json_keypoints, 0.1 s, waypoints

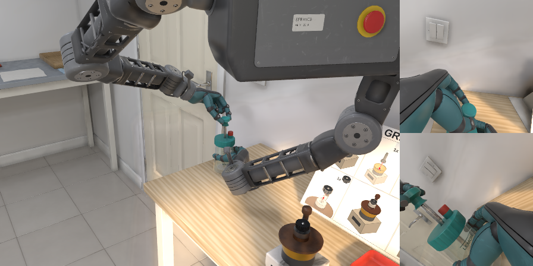R 450 6 68, 90 37 -24, 39 -92 1, 59, tips 15 10 124, 21 83 125, 4 84 125, -12 85 122. L 454 11 196, -54 -45 -71, -63 78 -1, 13, tips 15 -28 124, 16 -67 125, 7 -45 63, -10 -42 56. Base. Camera -594 312 635, 89 -19 -41, -20 -98 1
{"right": {"points": [342.7, -38.3, 96.8, 435.1, 42.6, 67.9, 465.4, -29.9, 68.5], "thumb": [15.1, 9.8, 124.2], "index": [20.9, 82.8, 125.1], "middle": [4.4, 84.1, 125.3], "ring": [-11.7, 85.2, 122.2]}, "left": {"points": [518.9, 64.2, 282.0, 443.7, 23.8, 196.0, 464.6, -2.2, 196.4], "thumb": [15.5, -27.6, 124.4], "index": [15.5, -67.4, 125.5], "middle": [6.6, -44.5, 63.3], "ring": [-10.0, -42.4, 56.1]}, "base": [0.0, 0.0, 0.000]}

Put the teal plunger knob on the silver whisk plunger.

{"right": {"points": [341.9, -38.8, 96.6, 437.1, 35.7, 67.8, 461.9, -23.9, 68.2], "thumb": [15.9, 28.0, 122.2], "index": [21.4, 73.0, 124.3], "middle": [4.7, 78.1, 124.4], "ring": [-12.1, 82.4, 122.0]}, "left": {"points": [518.6, 63.9, 272.4, 447.9, 18.6, 186.1, 460.4, 3.0, 186.3], "thumb": [17.3, -36.7, 122.4], "index": [16.6, -58.2, 123.5], "middle": [6.6, -44.6, 63.2], "ring": [-10.0, -42.2, 56.3]}, "base": [0.1, 0.0, 0.000]}
